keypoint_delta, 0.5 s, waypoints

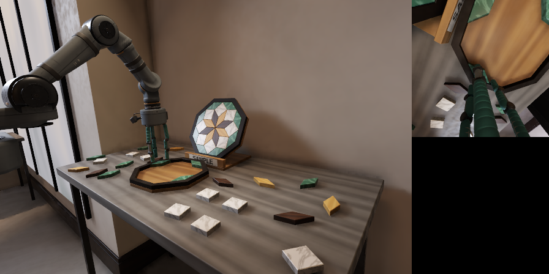R -216 264 919, 0 100 0, 51 0 -86, 55. Base. Camera 317, -1 21 98, 100 6 0

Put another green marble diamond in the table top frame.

R344493551481500491520500510 B500500500
